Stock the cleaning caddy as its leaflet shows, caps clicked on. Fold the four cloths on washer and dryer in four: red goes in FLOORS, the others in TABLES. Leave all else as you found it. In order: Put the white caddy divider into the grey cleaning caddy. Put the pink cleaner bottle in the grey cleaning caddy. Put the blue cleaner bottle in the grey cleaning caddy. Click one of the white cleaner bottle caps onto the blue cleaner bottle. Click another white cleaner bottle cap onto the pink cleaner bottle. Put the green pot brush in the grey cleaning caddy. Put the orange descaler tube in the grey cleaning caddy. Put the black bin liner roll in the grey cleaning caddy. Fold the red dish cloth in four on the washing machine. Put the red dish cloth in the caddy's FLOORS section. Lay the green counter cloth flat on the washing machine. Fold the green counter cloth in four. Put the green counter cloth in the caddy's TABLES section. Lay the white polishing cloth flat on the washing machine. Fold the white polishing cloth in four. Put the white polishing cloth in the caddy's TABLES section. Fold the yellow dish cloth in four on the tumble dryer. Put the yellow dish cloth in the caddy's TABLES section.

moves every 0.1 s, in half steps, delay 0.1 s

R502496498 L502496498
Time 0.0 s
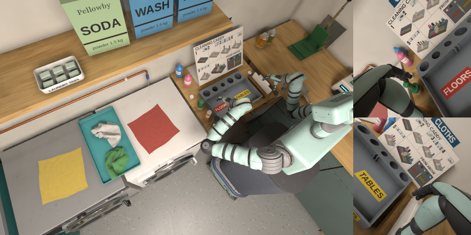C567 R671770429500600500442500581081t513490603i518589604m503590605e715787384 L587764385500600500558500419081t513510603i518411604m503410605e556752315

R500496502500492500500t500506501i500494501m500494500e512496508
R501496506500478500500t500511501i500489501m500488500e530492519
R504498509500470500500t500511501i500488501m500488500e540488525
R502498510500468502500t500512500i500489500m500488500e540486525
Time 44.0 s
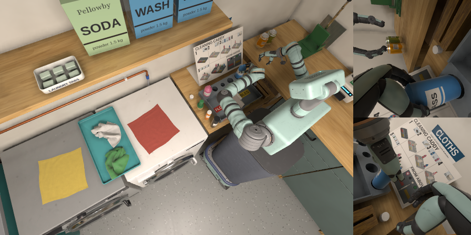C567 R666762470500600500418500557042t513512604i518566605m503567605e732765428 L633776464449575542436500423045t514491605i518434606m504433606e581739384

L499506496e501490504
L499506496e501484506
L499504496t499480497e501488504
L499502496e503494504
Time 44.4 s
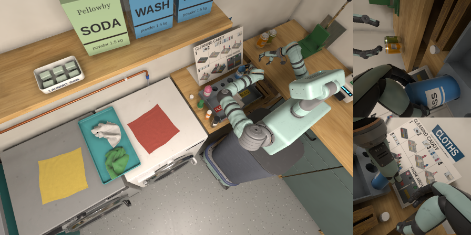C567 R666762470500600500418500557042t513512604i518566605m503567605e732765428 L633778464449575542436500423045t514491605i518434606m504433606e580738384

hold
hold
hold
hold
L501502496
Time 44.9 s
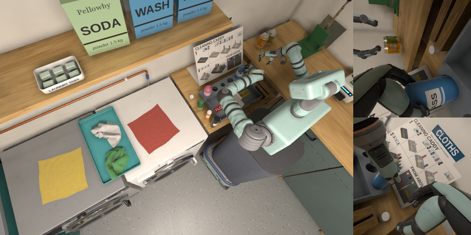C567 R666762470500600500418500557042t513512604i518566605m503567605e732765428 L633779464449575542436500423045t513491605i518434606m504433606e580738384

L501510496
L499512496
L500512498
L500512498e505498503
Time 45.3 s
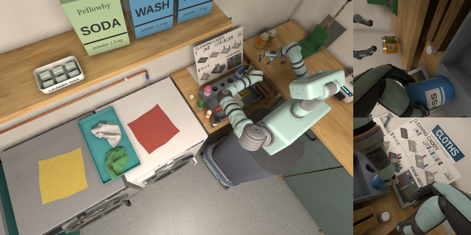C567 R666762470500600500418500557042t513512604i518566605m503567605e732765428 L633781464449575542436500423045t513491605i518434606m504433606e581739384

L501510496e503492506
L499508496e503490506
L499506496e503490504
Le505492503
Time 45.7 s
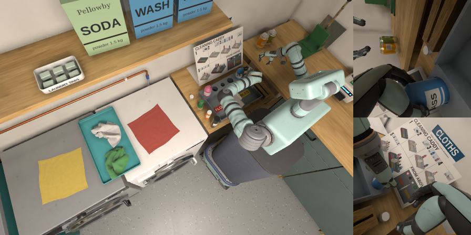C567 R666762470500600500418500557042t513512604i518566605m503567605e732765428 L633784464449575542436500423045t513491605i518434606m503433606e581738385

hold
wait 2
L500500498t501489499i500506499m500504499
Lt501500500i500499500m500500501
Lt500501500m500499500
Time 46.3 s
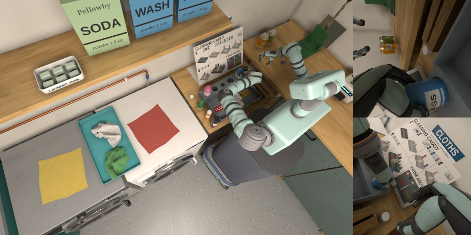C567 R666762470500600500418500557042t513512604i518566605m503567605e732765428 L633785464449575542436500423046t512492604i518434606m503433606e581737385

Lt500501500i500498500m500498500
Lt500501500i500498500m500498499
Lt501502500i500497500m500497500
Lt501507500i500490500m500491500
Lt501510500i500488500m500488500
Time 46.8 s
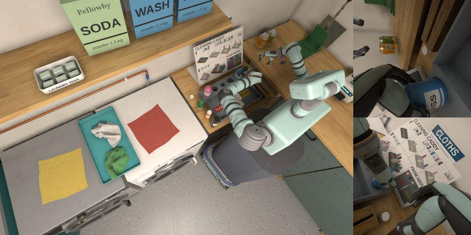C567 R666762470500600500418500557042t513512604i518566605m503567605e732765428 L633785464449575542436500423052t512495604i518431606m503431605e581737385

Lt501507500
Lt500502500
Lt500499500m500499500
hold
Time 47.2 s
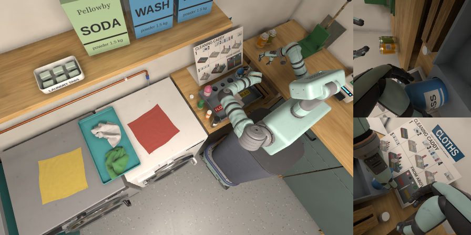C567 R666762470500600500418500557042t513512604i518566605m503567605e732765428 L633785464449575542436500423070t513502605i518420606m503419606e581737385

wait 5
Rt500498500i500502500m500502500 L506476489
L512454477
L515446473
L513444473
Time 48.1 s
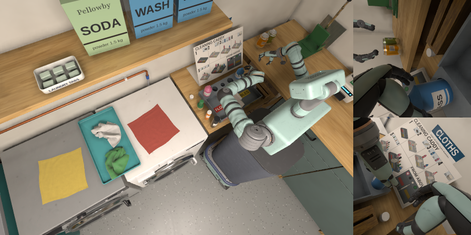C567 R666762470500600500418500557045t512511604i518568605m503568605e732765428 L635779461449575542436500423070t513502605i518420606m503420606e580736385

L501444473
L486442470e474474501
L478440470
R498498498500498500500 L472444469
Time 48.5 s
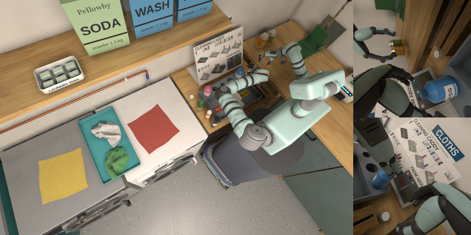C567 R666762470500600500418500557046t512510604i518568605m503568605e732765428 L634767455449575543436501423070t513502605i518420606m503420606e576731385

R496502501500486500500 L448462465493500493500
R494510503500472500500 L421482462487500486500
R491512504500466500500 L409492461485502485500
R489512506502466500500e478510502 L405494462484502483500
